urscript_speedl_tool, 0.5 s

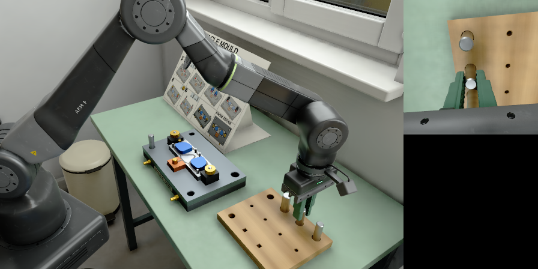R 225 562 528, 0 100 0, -85 0 -52, 15. Camera 611, 0 56 83, 100 0 0

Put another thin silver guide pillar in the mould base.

speedl(in_tool([-0.001, 0.000, -0.065, 0.00, 0.00, 0.00]), a=5)
rq_move(255)
